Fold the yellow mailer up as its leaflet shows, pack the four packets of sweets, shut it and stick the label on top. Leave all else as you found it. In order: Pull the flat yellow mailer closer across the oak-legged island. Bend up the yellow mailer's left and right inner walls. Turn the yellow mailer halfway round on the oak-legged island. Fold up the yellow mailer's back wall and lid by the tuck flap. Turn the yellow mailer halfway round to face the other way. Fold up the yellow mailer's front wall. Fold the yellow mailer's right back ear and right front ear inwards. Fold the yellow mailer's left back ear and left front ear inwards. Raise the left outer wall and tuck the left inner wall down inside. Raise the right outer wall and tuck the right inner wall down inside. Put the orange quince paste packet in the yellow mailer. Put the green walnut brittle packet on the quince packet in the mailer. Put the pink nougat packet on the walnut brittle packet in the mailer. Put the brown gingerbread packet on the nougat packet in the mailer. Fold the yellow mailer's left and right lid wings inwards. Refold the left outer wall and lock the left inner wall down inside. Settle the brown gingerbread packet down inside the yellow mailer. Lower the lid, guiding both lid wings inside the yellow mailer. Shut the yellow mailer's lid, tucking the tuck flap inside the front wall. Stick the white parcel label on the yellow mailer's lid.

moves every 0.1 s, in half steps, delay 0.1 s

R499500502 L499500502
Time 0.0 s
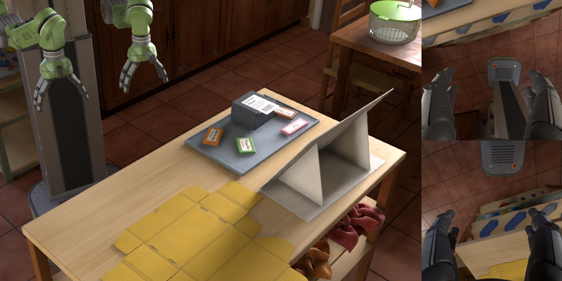C536 R387720602500600500586500551126t518426647i518574647m482574647r482426647e336686652 L447727644500600500414500449126t518574647i518426647m482426647r482574647e416689710

hold
L499500502500498500500
L500500500501496498500
L500502500500494496500
L500504500500492496500
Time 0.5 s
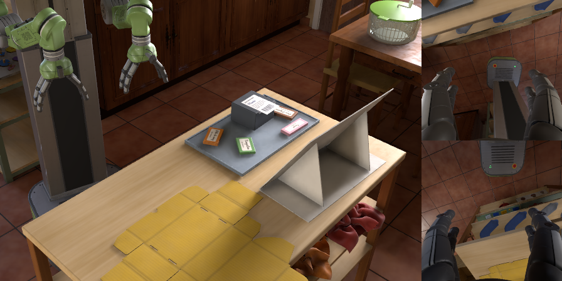C536 R387720602500600500586500551126t518426647i518574647m482574647r482426647e336686652 L447727644501600500415501447126t518574647i518426647m482426647r482574647e416689710

L501504498500490496500
L501504498501488494500e499502502
L503506499499486493500
L504508497499484493500e500504504
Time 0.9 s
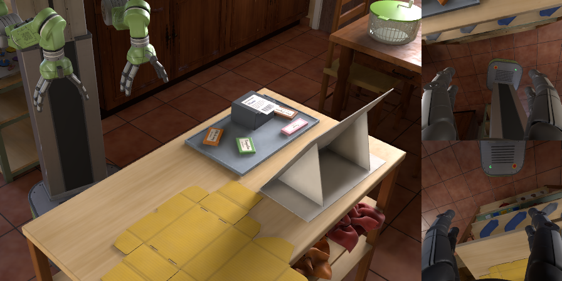C536 R387720602500600500586500551126t518426647i518574647m482574647r482426647e336686652 L448728643506600501421505439126t518574647i518426647m482426647r482574647e416690710

L503508495498482490500e500504504
L503508495497478487500e500504504
L503510495496476489500e500506504
L502508492495476488500e501506503
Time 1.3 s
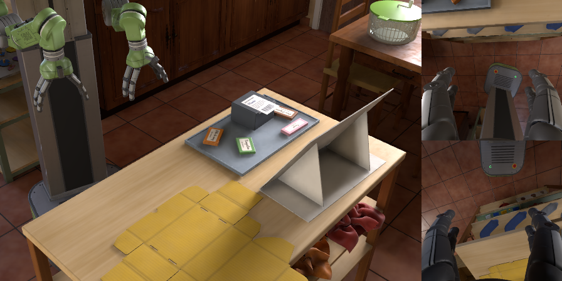C536 R387720602500600500586500551126t518426647i518574647m482574647r482426647e336686652 L449731641514599501434510426126t518574647i518426647m482426647r482574647e416691710

L503508490494474486500e500506504
L504508488491472487500e502508505
L502510487489470486500e502512505
L501510485486468484500e502512505
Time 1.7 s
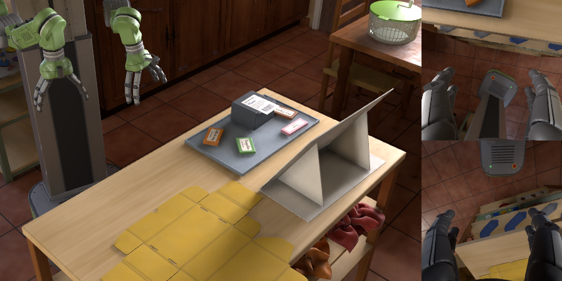C536 R387720602500600500586500551126t518426647i518574647m482574647r482426647e336686652 L450732639523597499450511414126t518574647i518426647m482426647r482574647e417693711

L501508480483468485500e502510505
L500506478480468486500e502510505
L498506477478466487500e502512505
L495506473473466487500e503512508
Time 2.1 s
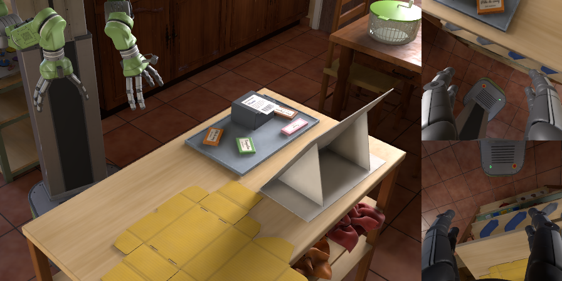C536 R387720602500600500586500551126t518426647i518574647m482574647r482426647e336686652 L450734634534594493473502404126t518574647i518426647m482426647r482574647e417695712

L494506472470466488500e503512508
L491504469467466490500e504514506
L487502467463466493500e504514506
L486500464461466494500e505512507
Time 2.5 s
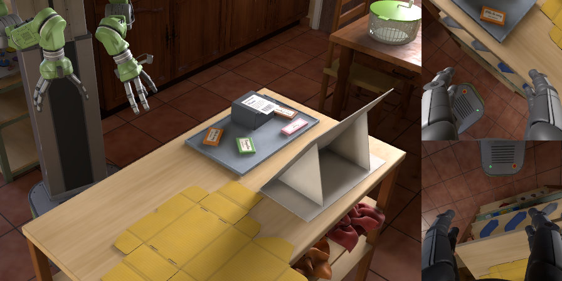C536 R387720602500600500586500551126t518426647i518574647m482574647r482426647e336686652 L449735627545587481498480402126t518574647i518426647m482426647r482574647e418698713

L503494459455466491500e504512506
L535484452450468480500e502512505
L568470449446472469500e499508506
Re500498500 L579456443441480462500e499508506
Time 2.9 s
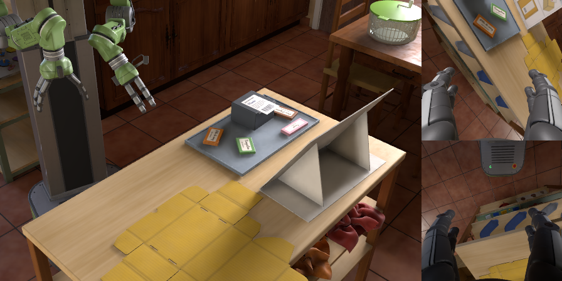C536 R387720602500600500586500551126t518426647i518574647m482574647r482426647e336686652 L459730614565566463514442420126t518574647i518426647m482426647r482574647e418700713

L571448442438488463500e497508505
L551444438436498466500e497508505
L528448436438510472500e497512505
L503456435442522478500e497510505
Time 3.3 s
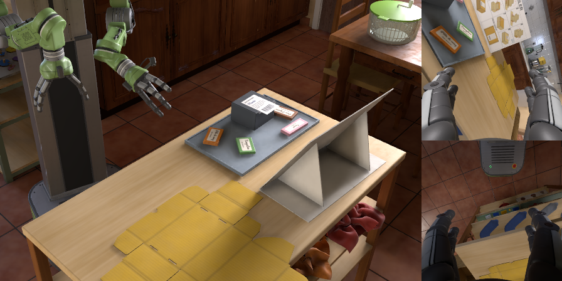C536 R387720602500600500586500551126t518426647i518574647m482574647r482426647e336686652 L468719601576533444500414449126t518574647i518426647m482426647r482574647e418702714

Re500498500 L481466435446532487500e497510505
L459482435453540495500e497508505
L441502439463548502500e497508505
L426524447473554509500e497510505
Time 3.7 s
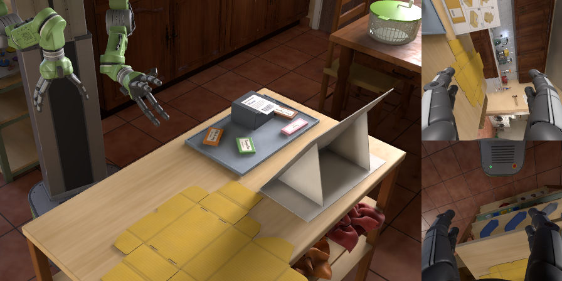C536 R387720602500600500586500551126t518426647i518574647m482574647r482426647e336686652 L460714586558507419487402483126t518574647i518426647m482426647r482574647e418704714

L412544456485558517500e496510504
L408562470495558524500e496508503
L416566485505556525500
L438550498512550521500
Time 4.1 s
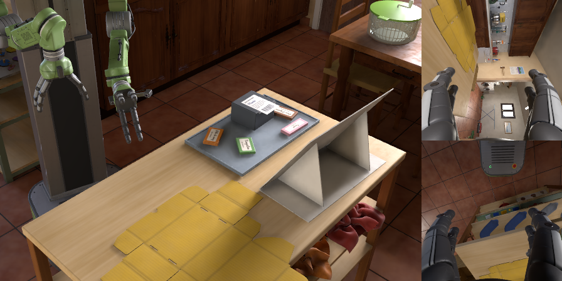C536 R387720602500600500586500551126t518426647i518574647m482574647r482426647e336686652 L438728578515509402500400490126t518574647i518426647m482426647r482574647e417705714

L460526509513542518500
R499498502 L471516519514538516500e492486498
L476516526517536515500
L480518535520534514500
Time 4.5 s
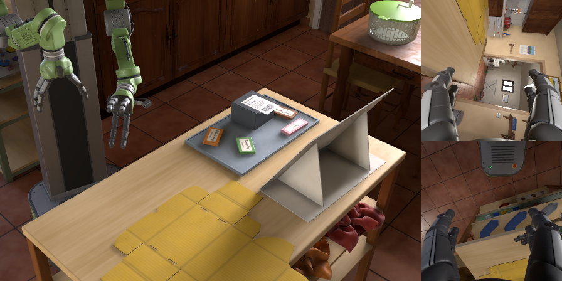C536 R387720602500600500586500551126t518426647i518574647m482574647r482426647e336686652 L431732581490519402508402480126t518574647i518426647m482426647r482574647e415703714

L482518540521534512500
L483512539519534503500
L485498526517538484500
L493482510513542464500e513498464
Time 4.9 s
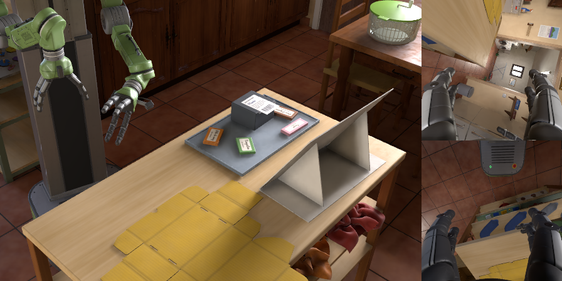C536 R387720602500600500586500551126t518426647i518574647m482574647r482426647e336686652 L426734589464534413497407464126t518574647i518426647m482426647r482574647e415700712

L507478504511544452500e520498456
L521482508512542448500e522492455
L530490515516538450500e523490458
L538500523521532453500e521494461
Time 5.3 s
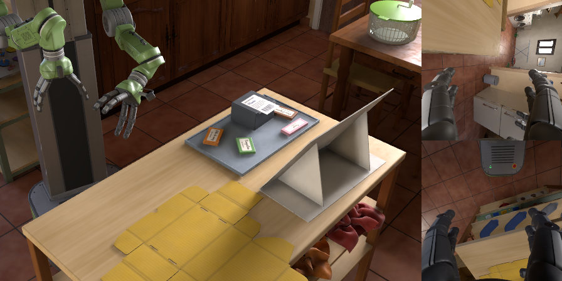C536 R387720602500600500586500551126t518426647i518574647m482574647r482426647e336686652 L430732592457557430454419462126t518574647i518426647m482426647r482574647e419699704

L542508528526526457500e520496463
L547508530530520461500e520494465
L551508532531514464500e519494467
L556504532529510463500e518494469
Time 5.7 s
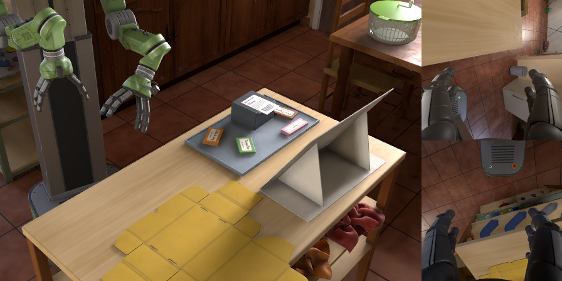C536 R387720602500600500586500551126t518426647i518574647m482574647r482426647e336686652 L441735599468580450430444456126t518574647i518426647m482426647r482574647e423698697

L558498531529508465500e517490470
L560492532527506469500e516492472
L560488532526502470500e514490476
L556484530522500473500e512492477
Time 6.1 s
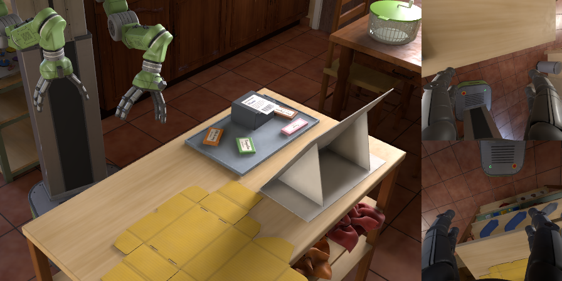C536 R387720602500600500586500551126t518426647i518574647m482574647r482426647e336686652 L454734606486593467419470450126t518574647i518426647m482426647r482574647e426697692

L553482528520500474500e511494479
L547482526519500476500e510496480
L542480523517498479500e508492484
L537482520513498482500e506492487
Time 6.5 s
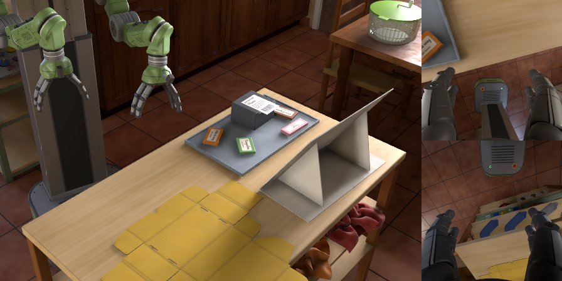C536 R387720602500600500586500551126t518426647i518574647m482574647r482426647e336686652 L464731611502598479416490446126t518574647i518426647m482426647r482574647e428695688

L530484517512498486500e506496487
L522486513510498489500
L517488511506498492500
L510492507503500495500
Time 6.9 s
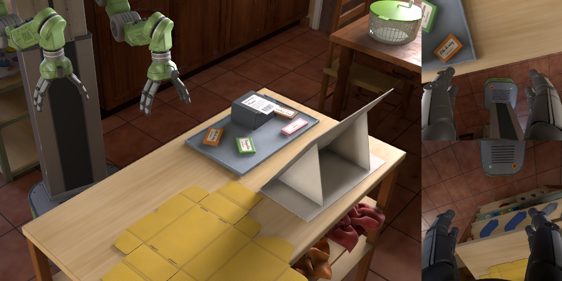C536 R387720602500600500586500551126t518426647i518574647m482574647r482426647e336686652 L469729614508598485416499445126t518574647i518426647m482426647r482574647e429694686

hold
L499498502501500498500
L499498502
hold
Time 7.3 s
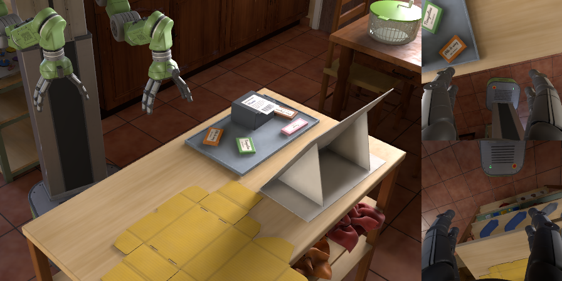C536 R387720602500600500586500551126t518426647i518574647m482574647r482426647e336686652 L469728614510598486416500445126t518574647i518426647m482426647r482574647e429694686

hold
hold
hold
L498498504
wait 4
R496502498499500502500
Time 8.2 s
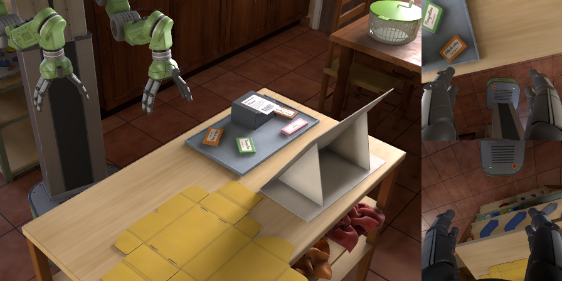C536 R387720602500600500586500551126t518426647i518574647m482574647r482426647e336686652 L469728614510598486416500445126t518574647i518426647m482426647r482574647e429694686

R494504495496500503500
R491506491493500505500
R490508488492502507500e499498502
R488512483488502510500e499496502
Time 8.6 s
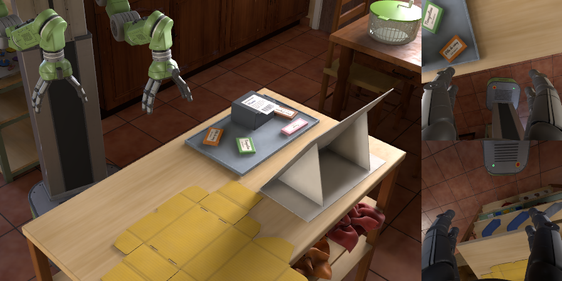C536 R385722599495600495586506550126t518426647i518574647m482574647r482426647e336686652 L469728614510598486416500445126t518574647i518426647m482426647r482574647e428694686

R486516479486500511500
R484516474483500512500
R482514469480502513500e500508500
R482516464477500515500e499504502
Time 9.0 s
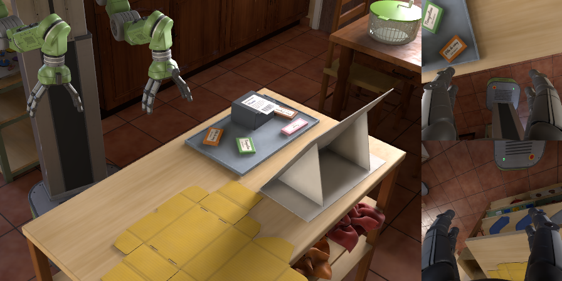C536 R382725593487598484586519548126t518426647i518574647m482574647r482426647e336688652 L469728614510598486416500445126t518574647i518426647m482426647r482574647e428694686

R486516462474500516500e499506502
R488512456471498514500e500508500
R493510452469496514500e499510502
R499508448465494512500e499512502
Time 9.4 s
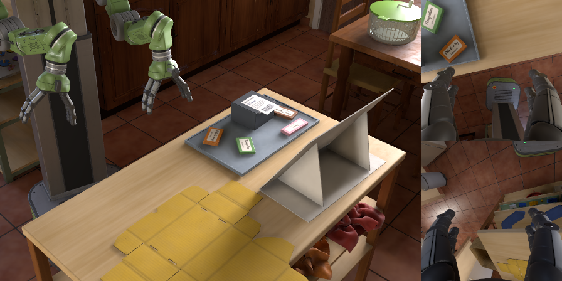C536 R379728583477591465582538544126t518426647i518574647m482574647r482426647e336689652 L469728614510598486416500445126t518574647i518426647m482426647r482574647e428694686

R506506447462492508500e498514504 Le501500498
R515502447459490506500
R526498448458486504500e496512503
R538494450455482500500e496510504
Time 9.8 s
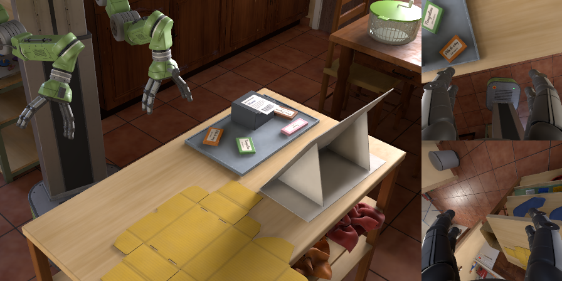C536 R384728569476574436576555536126t518426647i518574647m482574647r482426647e336692653 L469728614510598486416500445126t518574647i518426647m482426647r482574647e428694686

R552494454455478496500e496514504 Le501498498
R565494463457472492500e496518504 Le500498500
R577490471458466490500
R582490478459458497500e493516505
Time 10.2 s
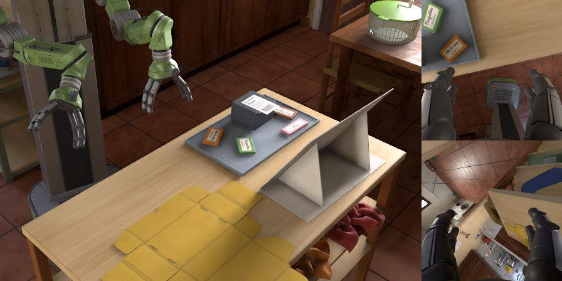C536 R399726560495551414571562533126t518426647i518574647m482574647r482426647e336695653 L469728614510598486416500445126t518574647i518426647m482426647r482574647e428693687

R581482480456446516500e493510505
R570472481451436549500e491502504 Le502508496
R553464479443432588500
R536464482438438612500
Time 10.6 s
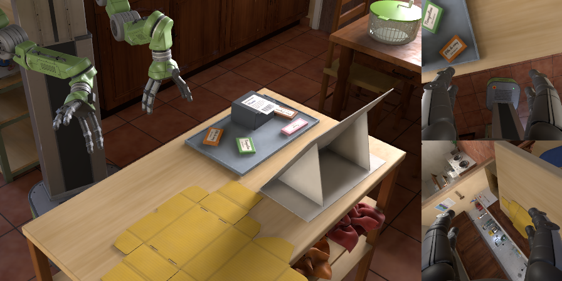C536 R414719555521522405518595526126t518426647i518574647m482574647r482426647e335696654 L469728614510598486416500445126t518574647i518426647m482426647r482574647e429694686

R526472488434446619500
R523484498432454623500
R524496505431458626500
R526510511430460628500
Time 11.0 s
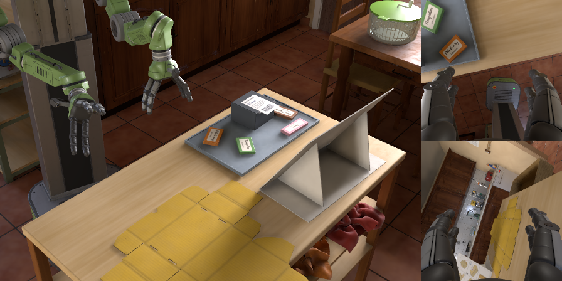C536 R419716554539505408442578479126t518426647i518574647m482574647r482426647e333696655 L469728614510598486416500445126t518574647i518426647m482426647r482574647e429694686

R526526520428460627500
R525540526426460626500
R521556530426458626500
R518560531426454622500
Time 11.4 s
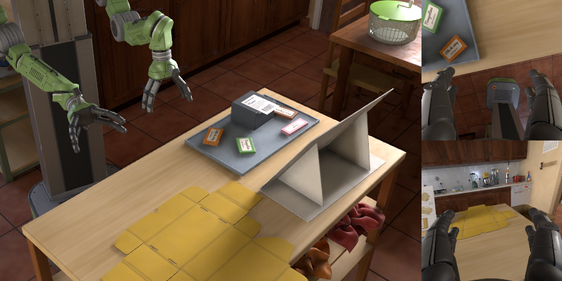C536 R426725559561507421423482439126t518426647i518574647m482574647r482426647e331695656 L469728614510598486416500445126t518574647i518426647m482426647r482574647e429694686

R519542525431450607500
R522500509448452573500e501530503
R523454494469456540500e513506491
R525414490476456522500e518498482 Le500498500
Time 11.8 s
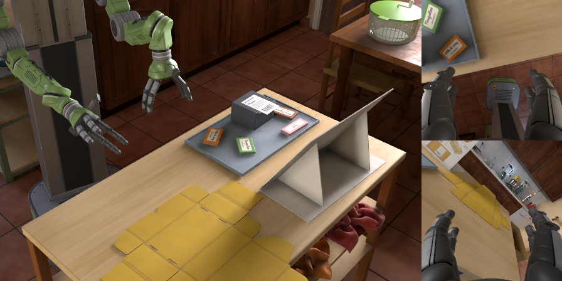C536 R431727562577519440471426440126t518426647i518574647m482574647r482426647e332700656 L469728614510598486416500445126t518574647i518426647m482426647r482574647e429694686

R511406487481462515500e517498479 Le500498500
R496412489483468516500e515496478 Le500496500
R488422496481468520500
R483442503479468525500
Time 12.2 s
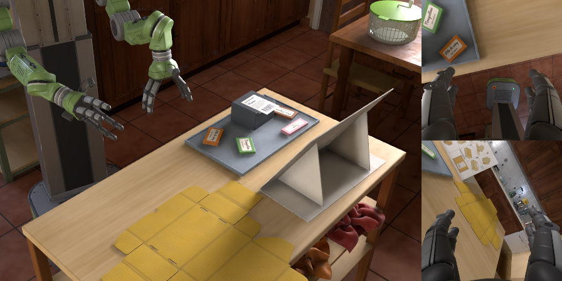C536 R431709561588523458497415447126t518426647i518574647m482574647r482426647e335699652 L469728614510598486416500445126t518574647i518426647m482426647r482574647e428694686

R482468509475468532500
R482498513472466542500
R482526518471462550500
R479544521468460556500
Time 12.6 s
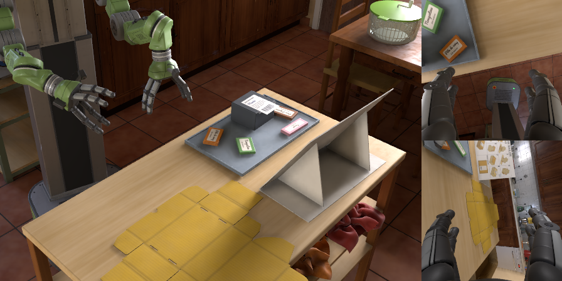C536 R428709564587542474534411469126t518426647i518574647m482574647r482426647e337696647 L469728614510598486416500445126t518574647i518426647m482426647r482574647e428694686

R471554517469460558500
R464554514472460557500
R458550508475462555500
R452540503478464554500
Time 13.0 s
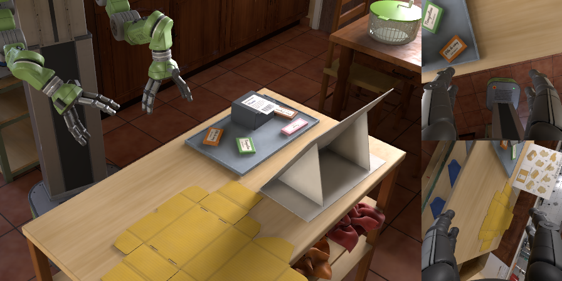C536 R420721567569571485572431503126t518426647i518574647m482574647r482426647e340694642 L469728614510598486416500445126t518574647i518426647m482426647r482574647e428694687

R447532498480466550500
R444526497483468547500
R445518495485472544500
R446512491488474541500
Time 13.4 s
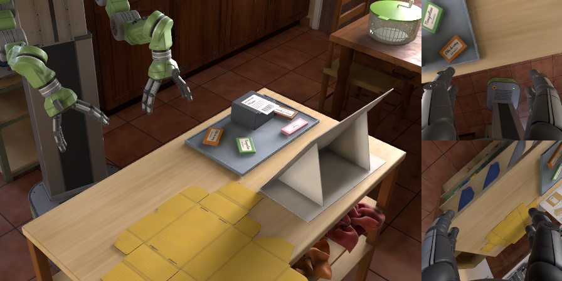C536 R406728566541590488588465533126t518426647i518574647m482574647r482426647e342691639 L469728614510598486416500445126t518574647i518426647m482426647r482574647e428694687

R451506491490476538500
R453502490492480534500
R457500492493482528500
R463496493495484524500
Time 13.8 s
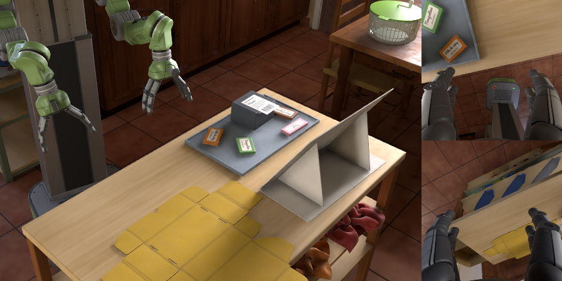C536 R396729563521597487587487548126t518426647i518574647m482574647r482426647e344689636 L469728614510598486416500445126t518574647i518426647m482426647r482574647e428694687

R470494494496488522500
R476494495496490518500
R481496497496492512500
R485498499498496508500
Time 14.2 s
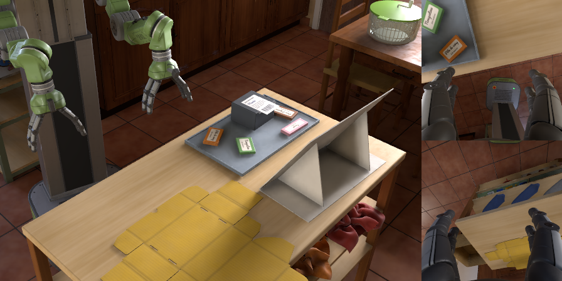C536 R391728562512598486584498554126t518426647i518574647m482574647r482426647e345688635 L469728614510598486416500445126t518574647i518426647m482426647r482574647e428694687

R491498500499498506500
hold
hold
hold
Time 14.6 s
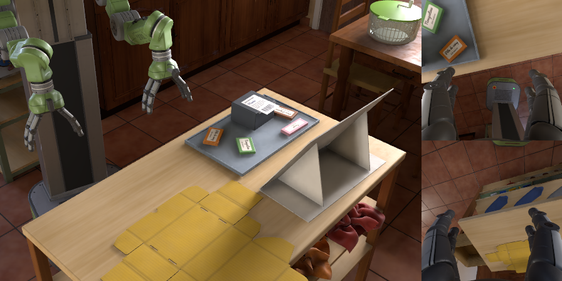C536 R390728562509599485583500555126t518426647i518574647m482574647r482426647e346688634 L469728614510598486416500445126t518574647i518426647m482426647r482574647e428694687

hold
hold
R498498504
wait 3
B503497503
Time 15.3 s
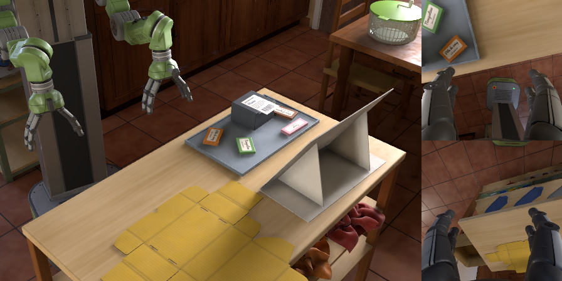C536 R390728562509599485583500555126t518426647i518574647m482574647r482426647e346688635 L469728614510598486416500445126t518574647i518426647m482426647r482574647e428694687

B509489509
B517478517
B525468525
B532461532
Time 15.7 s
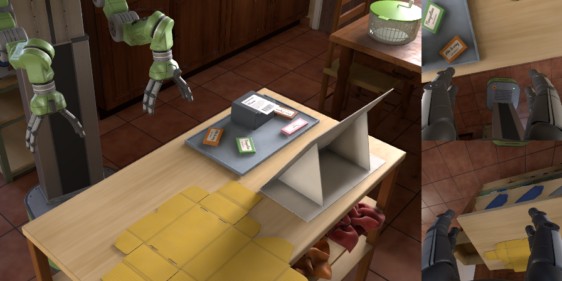C536 R393728552510598485580501560126t518426647i518574647m482574647r482426647e345688624 L470728609510598486420500440126t518574647i518426647m482426647r482574647e425694679

B536456536
B540452539
B541450540
B540452540
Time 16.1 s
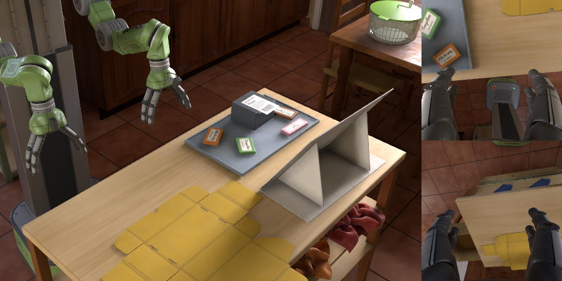C536 R400728532511599487574500568126t518426647i518574647m482574647r482426647e345688597 L470728597512598487426500433126t518574647i518426647m482426647r482574647e418694662

B537456537
B532460532
B526467526
B518477519
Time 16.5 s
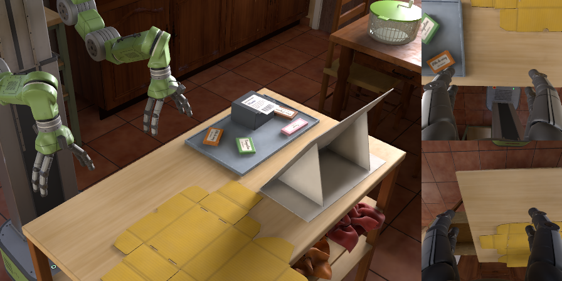C536 R409729515513599489567500574126t518426647i518574647m482574647r482426647e347688575 L472728586513599489433501426126t518574647i518426647m482426647r482574647e414694646

B510487511
hold
hold
hold
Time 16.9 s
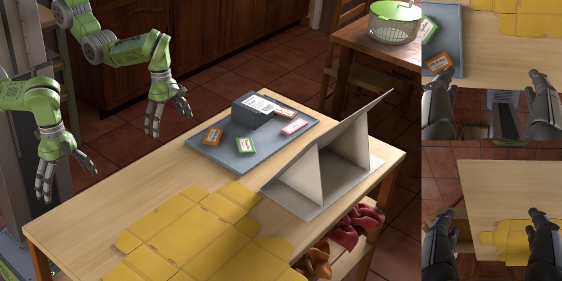C536 R411728513513598488565500576126t518426647i518574647m482574647r482426647e348688571 L473728585513598489435500424126t518574647i518426647m482426647r482574647e413694643

hold
hold
hold
hold
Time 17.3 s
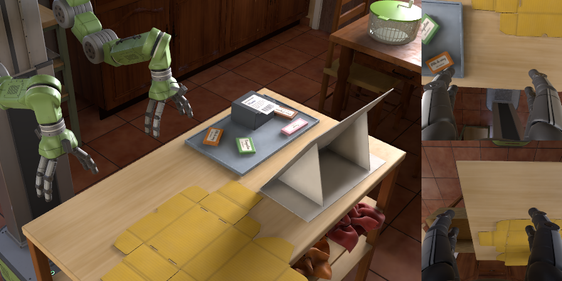C536 R411728513513599489565500576126t518426647i518574647m482574647r482426647e348688570 L473728585513599489435500424126t518574647i518426647m482426647r482574647e414694643

hold
hold
hold
E502506
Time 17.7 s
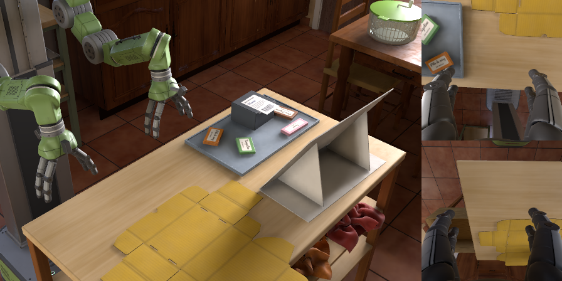C536 R411728513513598488565500576126t518426647i518574647m482574647r482426647e348688570 L473728585513598489435500424126t518574647i518426647m482426647r482574647e414694643

E508525
E514547
E518558
E514548
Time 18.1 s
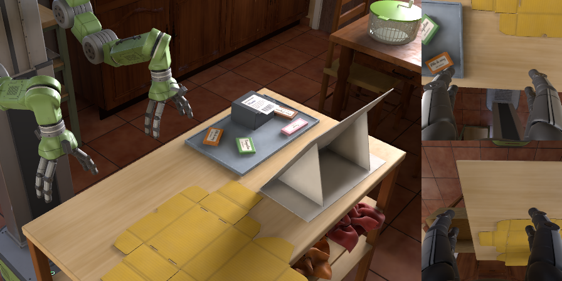C536 R411728513513599489565500576126t518426647i518574647m482574647r482426647e348688570 L473728585513598489435500424126t518574647i518426647m482426647r482574647e414694643

hold
hold
hold
hold
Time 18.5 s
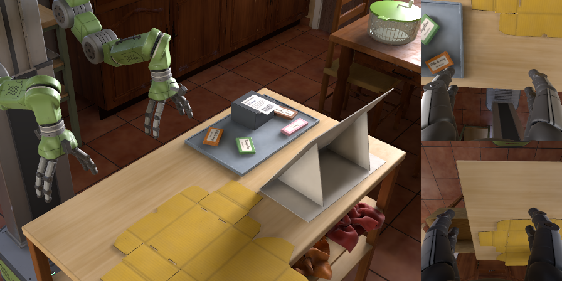C536 R411728513513599489565500576126t518426647i518574647m482574647r482426647e348688570 L473728585513598489435500424126t518574647i518426647m482426647r482574647e414694643

hold
hold
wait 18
R520510495497500497500t500501500i500499500m500499500r500501500 L508510482497500497500t500499500i500501500m500501500r500499500
R543520490495500494500t500507500i500493500m500493500r500507500 L518520461495500494500t500493500i500507500m500507500r500493500
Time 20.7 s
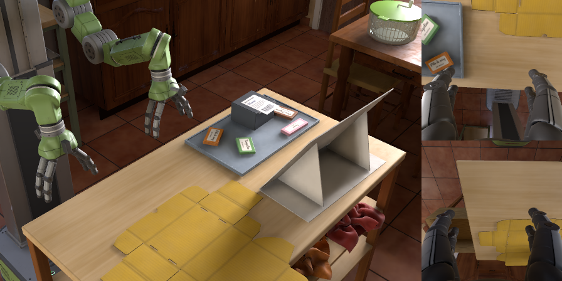C536 R414730512514598487565500576126t518427647i518573647m482573647r482427647e349688570 L474730582514598488435500424126t518573647i518427647m482427647r482573647e414694642

R553526486493500493500t500512500i500488500m500488500r500512500 L524526453493500493500t500488500i500512500m500512500r500488500
R553526486493500493500t500511500i500489500m500489500r500511500 L524526453493500493500t500489500i500511500m500511500r500489500
R551524487492500491500t500509500i500489500m500489500r500511500 L523526454492500491500t500491500i500511500m500511500r500489500
R550524489493500490500t500506500i500489500m500489500r500511500 L523524454492500491500t500494500i500511500m500511500r500489500
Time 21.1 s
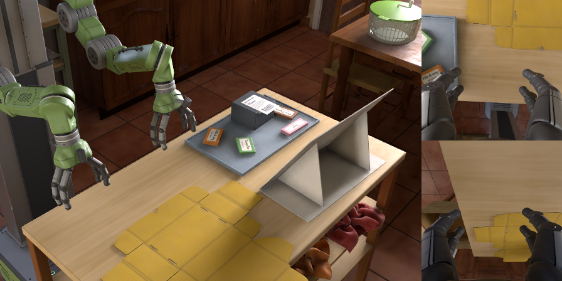C536 R424735509518597484565501576105t518440647i518560647m482560647r482440647e354691567 L479735573519597484435500424105t518560647i518440647m482440647r482560647e417697638

R550524489493500490500t500505500i500489500m500489500r500511500 L521524455492500491500t500495500i500511500m500511500r500489500
R550524489492500491500t500505500i500489500m500489500r500511500 L520524454492500491500t500495500i500511500m500511500r500489500
R551524487492500491500t500507499i500489497m500489497r500511497 L521526452492500491500t500493500i500511497m500511497r500489497
R551524487492500491500t500508500i500489493m500489493r500511493 L523524454492500491500t500492500i500511493m500511493r500489493
